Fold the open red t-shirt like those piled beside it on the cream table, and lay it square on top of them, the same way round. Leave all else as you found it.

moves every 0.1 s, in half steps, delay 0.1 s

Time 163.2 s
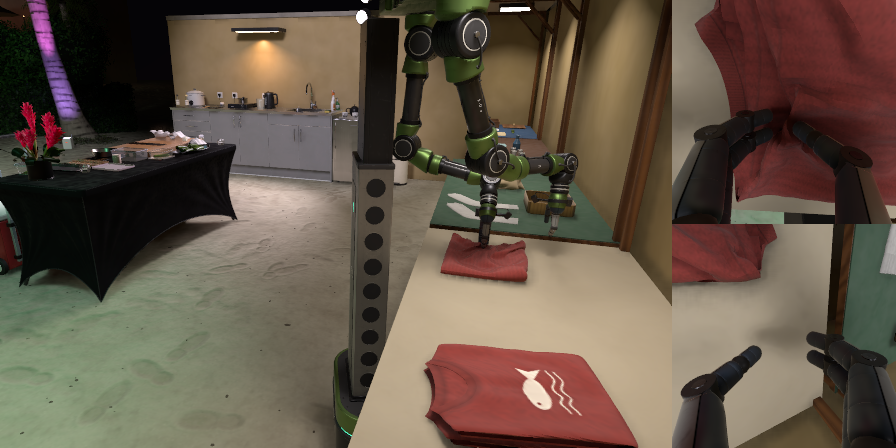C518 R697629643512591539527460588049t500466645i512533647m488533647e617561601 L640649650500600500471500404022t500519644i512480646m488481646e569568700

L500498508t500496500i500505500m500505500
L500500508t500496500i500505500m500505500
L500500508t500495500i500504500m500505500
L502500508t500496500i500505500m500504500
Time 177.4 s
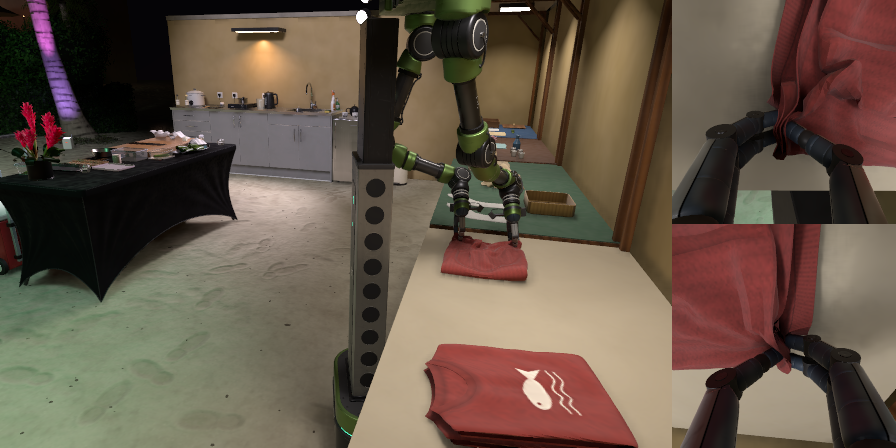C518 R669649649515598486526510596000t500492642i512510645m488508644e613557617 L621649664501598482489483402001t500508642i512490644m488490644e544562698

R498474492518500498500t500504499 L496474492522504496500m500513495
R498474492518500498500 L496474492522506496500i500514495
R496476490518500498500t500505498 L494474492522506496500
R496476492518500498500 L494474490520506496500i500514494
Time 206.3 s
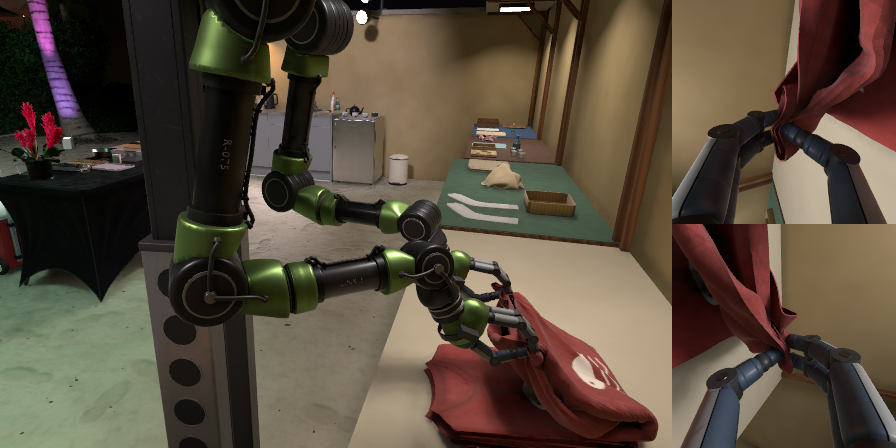C518 R582608419593536492536407497000t500492643i512510645m488508645e455566396 L590608470592536482465593507000t500505641i512490645m488490645e471566523

R478506504502498502500 L476506504
R476508506 L474508506500500502500
R474510506 L472510506
R474512506500500502500 L472512506500498502500
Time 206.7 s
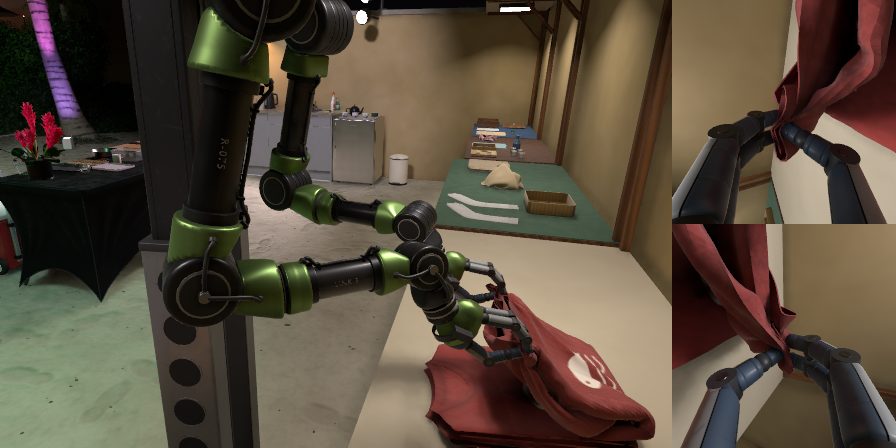C518 R580609420593537492536407497000t500492643i512510645m488508645e453565395 L587609471591536482464593507000t500505641i512490645m488490645e469565525

R476514504 L474514504
R476514504500500502500 L476514504
R478516504500498502500 L478516504
R478516504 L478516504502500502500
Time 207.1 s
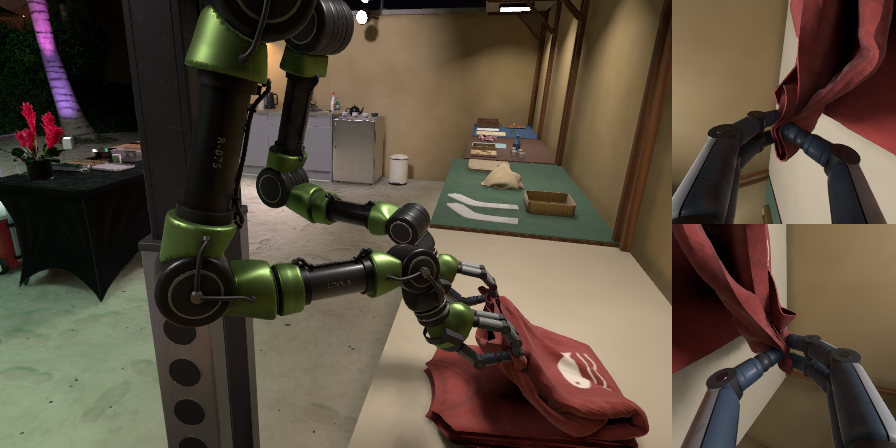C518 R576611420592537492537407497000t500492643i512510645m488508645e451564393 L583611472591537483463593506000t500505641i512490645m488490645e467564527

R480518504 L478518504
R480520502 L478520504
R482522502500500502500 L480522504
R482524502 L480524504
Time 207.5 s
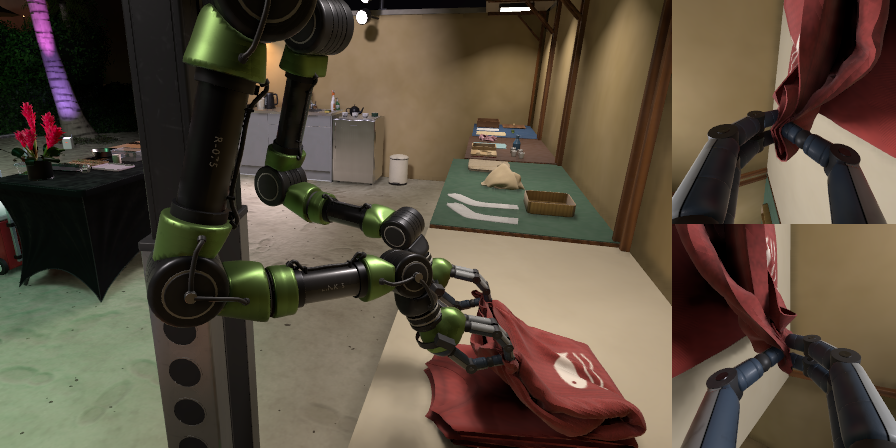C518 R573614421592538493538407497000t500492643i512510645m488508645e449564392 L580614472591538484463592507000t500505641i512490645m488490645e466564529

R484524504 L482524502
R484526502 L482526502500498502500
R486524502 L486524502
R488522502 L488522502
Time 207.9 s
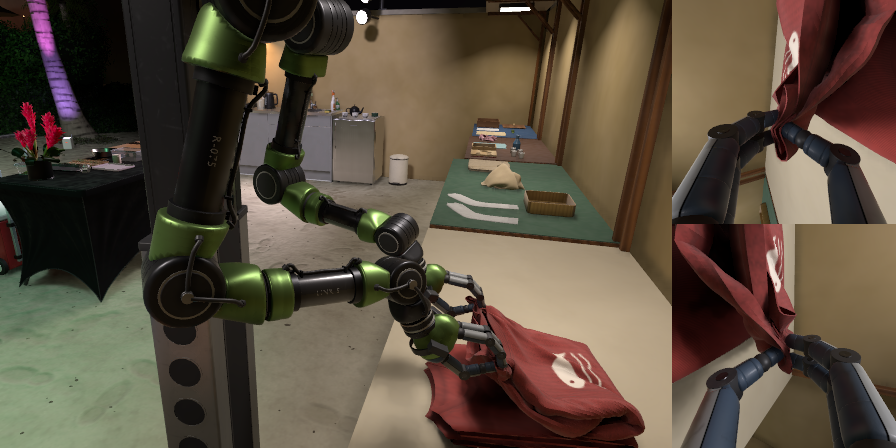C518 R571618421592539493539408497000t500492643i512510645m488508645e448563391 L577618473591538484462592507000t500505641i512490645m488490645e465563530

R490518502 L490520502
R492514500 L492514500
hold
hold
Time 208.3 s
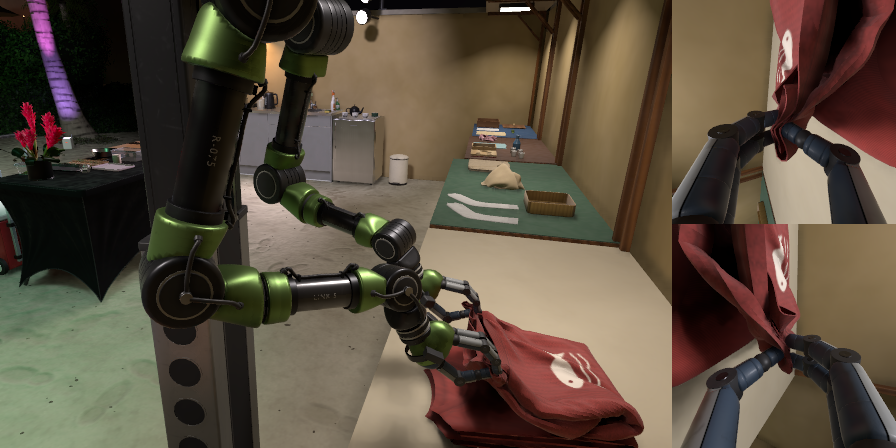C518 R569621421592539493539408497000t500492643i512510645m488508645e448563390 L576621473591539484462592507000t500505641i512490645m488490645e465563531

hold
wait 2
R496502502 L496502502
R494506502 L494506502
R490510502500498502500 L490510502
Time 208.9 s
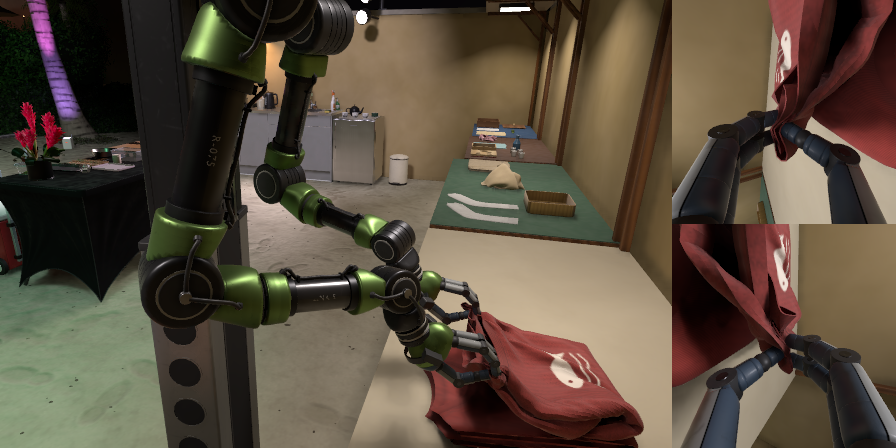C518 R569621421592539493539408497000t500492643i512510645m488508645e448563390 L575622473591539484462592507000t500505641i512490645m488490645e465563531

R486512502 L486514502
R482516502 L482516504500500502500
R480520504500500502500 L480520504
R478524504 L480522504500500502500
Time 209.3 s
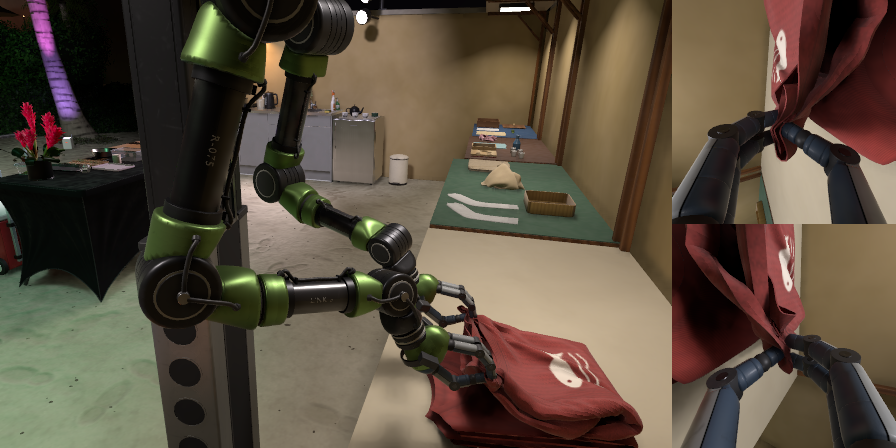C518 R567624422592540494539408497000t500492643i512510645m488508645e447563389 L573624473591539484461592507000t500505641i512490645m488490645e464563532

R478524504500500504500 L480524504500500502500
R480526502 L480526504502502504500
R480526502500500504500 L480526504
R482526502 L480526504500500504500
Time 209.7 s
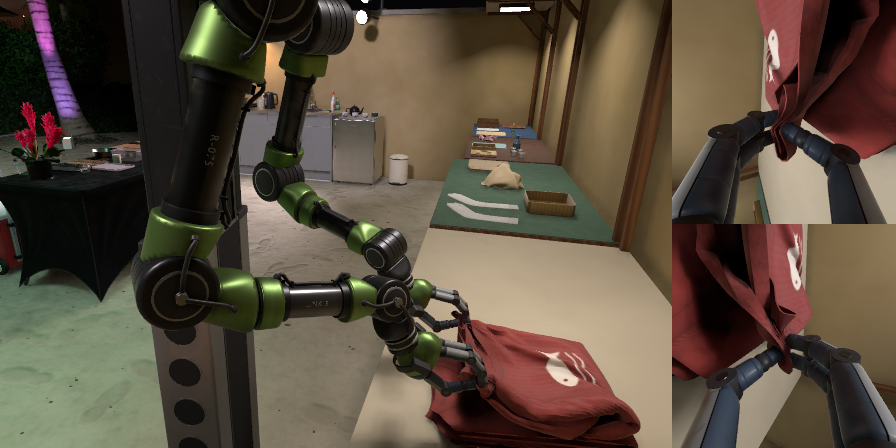C518 R563628422591541494541409497000t500492643i512510645m488508645e447562388 L570628474590541484460591507000t500505641i512490645m488490645e464562533

R482526502500500504500 L482526504500500504500
R484528502 L482528504
R484528502502500504500 L484528502502500504500
R486528502502500504500 L484528502
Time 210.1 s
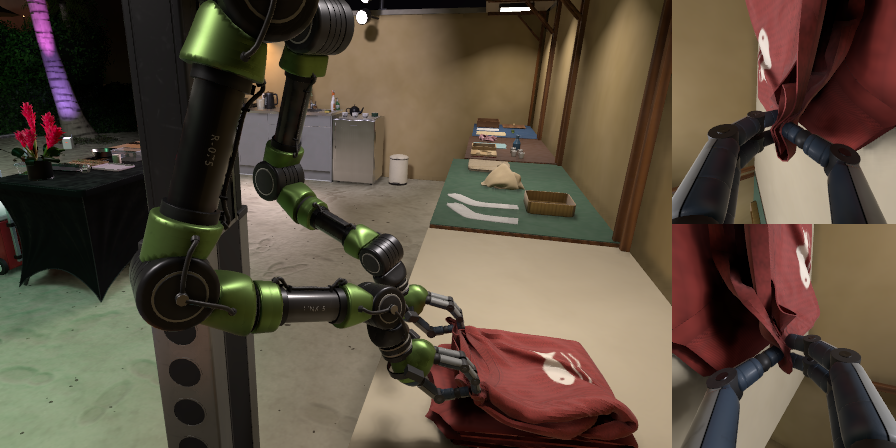C518 R561632422590543494543410498000t500492643i512510645m488508645e447562387 L568632474589542484458591507000t500505641i512490645m488490645e464562534

R486528502 L486528502500500504500
R486528502500500504500 L486528502500500504500
R488528502500500506500 L488528502500500506500
R488528502 L490528502
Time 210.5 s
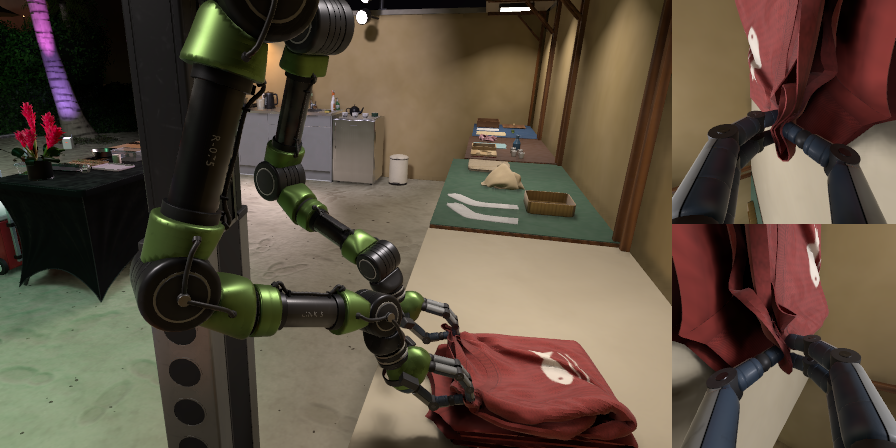C518 R559636423589544494544410497000t500492643i512510645m488508645e447562387 L565637474588544484457590507000t500505641i512490645m488490645e464562534

R492524500 L492524502502500504500
R492520500500500504500 L492520502
R494514500 L494514500500500502500
L496508500500500502500
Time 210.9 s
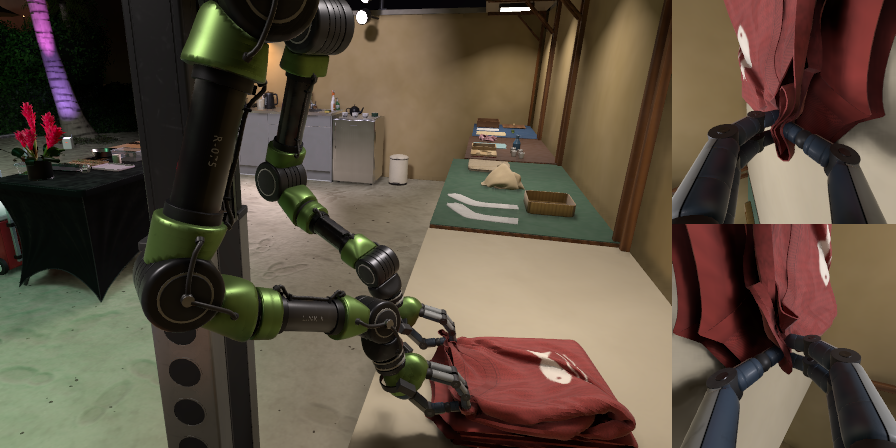C518 R558640423588546494546411497000t500492643i512510645m488508645e448563387 L564640475588546485455589508000t500505641i512490645m488490645e465562534

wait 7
L500500500
hold
hold
hold
hold
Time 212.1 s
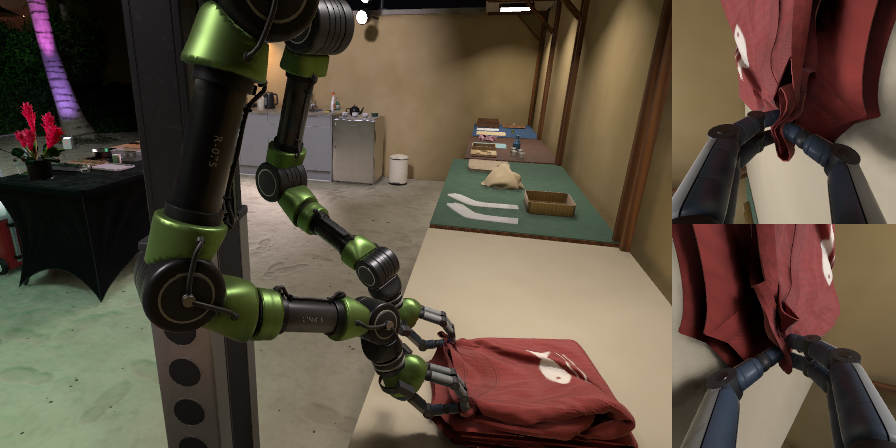C518 R557641423588547494547412497000t500492643i512510645m488508645e449563387 L564641475587547485454588508000t500505641i512490645m488490645e466563534

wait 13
R500498500t500504499i500495499 L500498500t500489494i500513494m500513494
Rt500498501i500501500m500502501 L500496500t500498499i500505497m500505497
R502496500t500492502i500505501m500507502 L502494500t500509503i500496500m500496500
R502494500t500491502i500506501m500508502 L502494500t500512504i500493501m500493501
R502494500t500488502i500509501m500510502 L502494500t500516504i500489501m500490501
R502494500t500494501i500505501m500505501 L502494500i500492501m500493501
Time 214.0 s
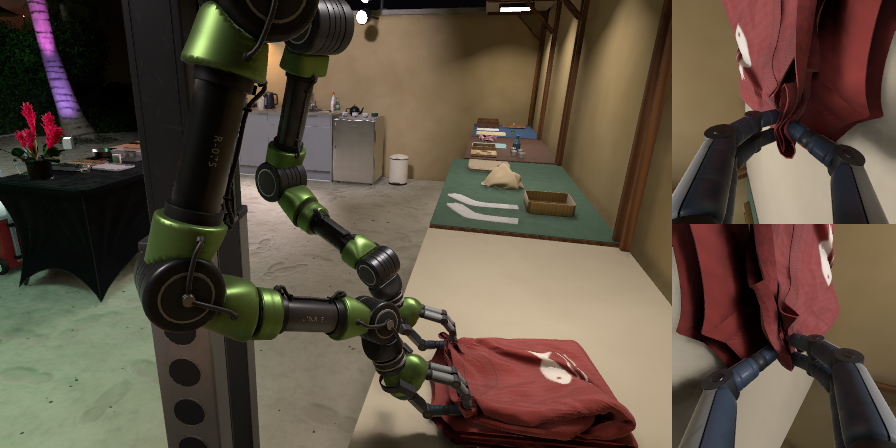C518 R558640423588547494547412497012t500485645i512514646m488514646e449563387 L564641475587547485454588508011t500514644i512486646m488486646e466563533

R502494500t500494500i500506500m500507500 L502494500i500493501m500493501
R502494500m500504500 L502494500t500506500
R502494500t500495500i500505500m500506500 Lt500506500i500496500m500496500
R502494500 L502494500t500507500i500496500m500496500
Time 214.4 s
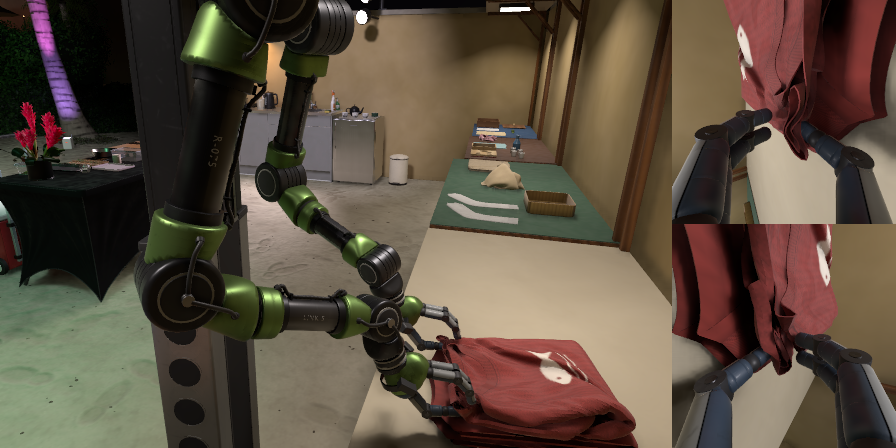C518 R558640423588547494547412497026t500478645i512521647m488521647e448563387 L565640475587547485454588508028t500523645i512478647m488478647e465563533

R498496500t500497500i500504500m500504500 L498496500t500506500
R492498500t500498500 L492498502t500506500
R486498502 L486500502
R480498502t500498500i500502500m500501500 L480500502i500499500m500499500
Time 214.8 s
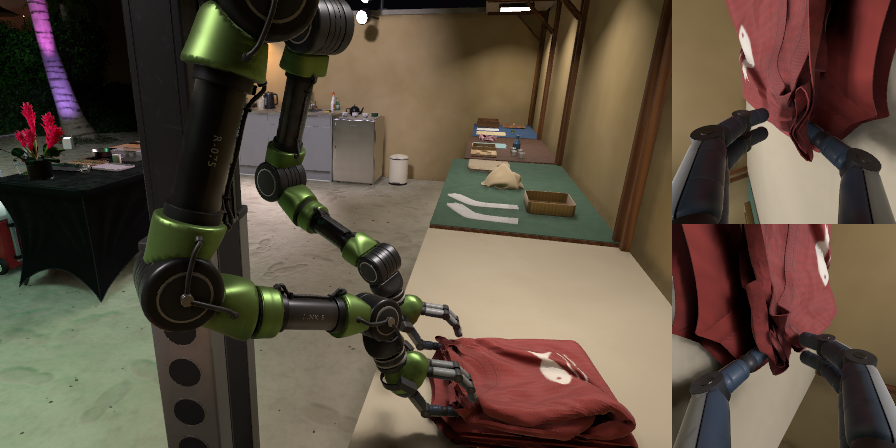C518 R558639423588547494547412497033t500474646i512525647m488525647e448563387 L565639475587547485454588508036t500528645i512475647m488475647e465562534

R476498504 L474500504t500503501i500499500m500499500
R472498504m500501500 L470500504i500498500m500498500
R466498506 L466498506i500499500
R462498504t500499500i500501500m500502500 L462498506i500499500
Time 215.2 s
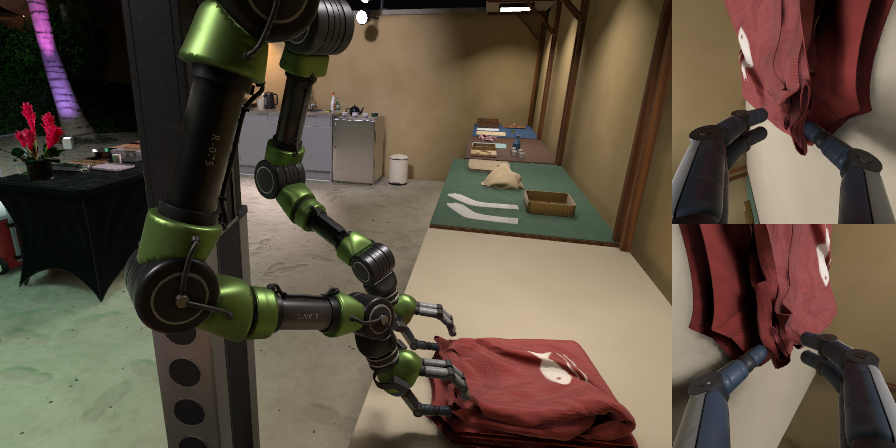C518 R554639423588547494547412497036t500473646i512526647m488526647e447562385 L561639475587547485454588508038t500529645i512474647m488474647e464562536

R456494506500500502500 L458494506500500502500i500499500
R456490506t500499500i500501500 L454490506500500504500t500502500m500499500
R454486506500500504500i500501500 L456486506t500499500
R458482506500500506500t500499500i500501500m500501500 L458482506502500506500i500499500m500499500
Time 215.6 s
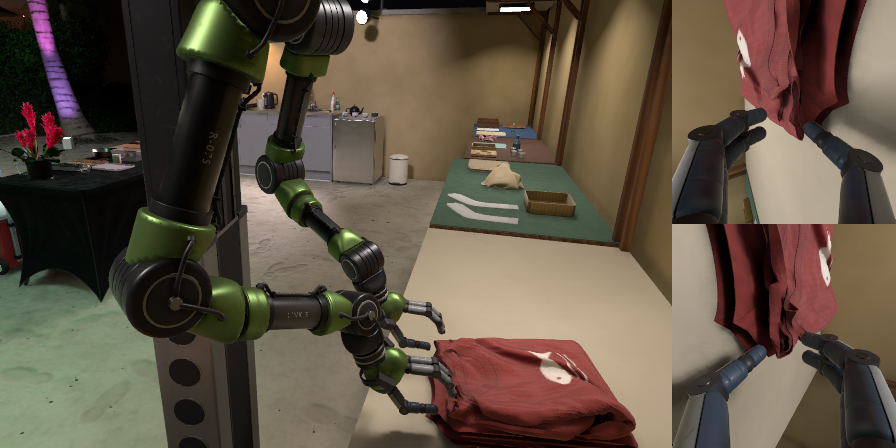C518 R548638424588548494548412497038t500472646i512527647m488527647e446560380 L554638476587548485453588508041t500531646i512473647m488473647e464560542

R464478504500500508500i500501500 L462478504502500506500
R468474504502500508500t500499500i500501500 L468472504502500508500i500498500m500499500
R474468504502500508500t500499500i500501500 L472468504502500508500i500499500m500499500
R474464504502500510500t500499500i500502500m500501500 L476464502502500510500t500501500i500499500m500498500
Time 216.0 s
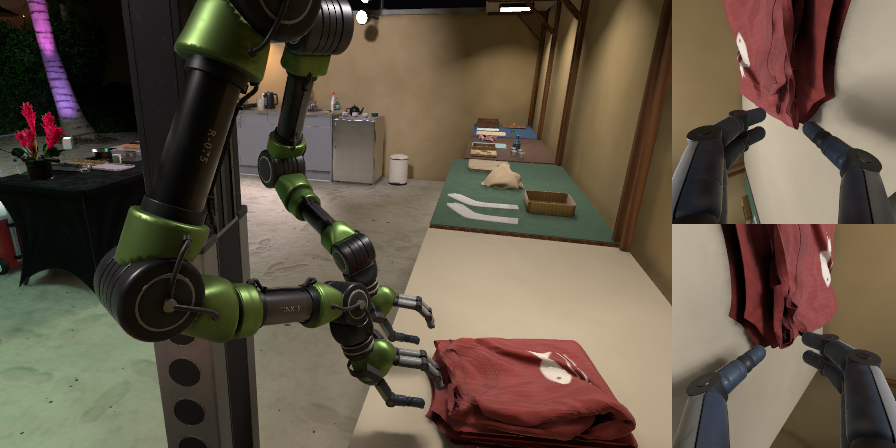C518 R541634425585552494552414496040t500471646i512528647m488528647e444558373 L548634477585551485449586509041t500529646i512472647m488472647e464557548

R478458504500500510500t500499500 L478460502502500510500i500499500m500499500
R482456504500500510500t500499500m500502500 L480456502502500510500m500499500
R486454502500500510500t500499500 L484454502502500510500i500499500m500499500
R490454500500500510500t500499500i500501500 L490454502502500510500t500501500i500499500
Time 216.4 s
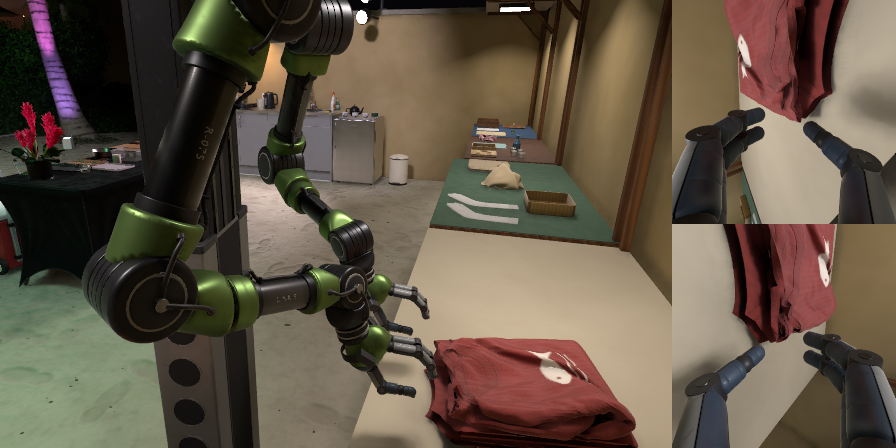C518 R538629425583556494555417496042t500470646i512529647m488529647e443557371 L545629477582555486445583510042t500530646i512471647m488471647e464556551

R492454500502500510500t500499500 L492456502502500510500i500499500m500499500
R496456500502500510500t500499500i500501500m500501500 L496456500502500510500t500502500i500498500m500499500
R496456502502500510500t500499500 L496456500500500510500i500499500m500499500
R498456502500500508500t500498500i500501500m500501500 L498456500500500510500i500498500m500498500
